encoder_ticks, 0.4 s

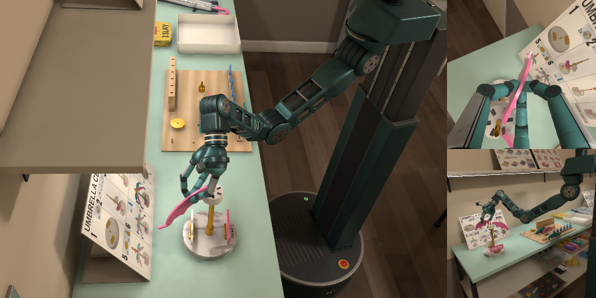R joints -12 54 81 47 -100 96, 669 227 255, 50 22 -84, 31 -95 -6, 2, tips 0 -13 153, 7 4 151, -6 3 151. Torso joints 644. Base. Camera 881 903 1183, -27 -64 -72, -94 32 7
1907,2658,2971,2583,909,3145,2,0,-13,153,7,4,151,-6,3,151,644,0,0,2048

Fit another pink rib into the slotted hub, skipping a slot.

1906,2640,2967,2580,924,3130,0,-1,10,139,0,-11,143,4,-12,142,644,0,0,2048
